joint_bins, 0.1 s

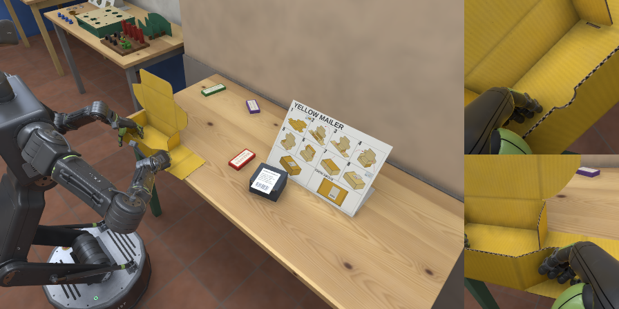R joints 43 73 -78 124 41 -20 77, 377 -155 850, -8 64 -76, 99 11 -1, 72, tips 15 3 124, 20 88 126, 4 90 125, -13 91 122, -27 89 109. L joints 20 19 -46 122 4 -99 49, 389 68 821, -7 0 -100, -100 3 7, 92, tips 15 6 124, 21 -100 125, 4 -101 125, -12 -101 122, -28 -100 104. Torso joints 417. Base. Camera -9 -1101 1808, 48 54 -69, 75 -66 0

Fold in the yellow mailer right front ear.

130 122 131 131 122 112 132 194 128 128 128 128 128 128 128 128 128 128 128 128 128 128 128 128 128 128 128 128 128 128 241 128 128 128 128 128 128 128 128 128 128 128 128 128 128 128 128 128 128 128
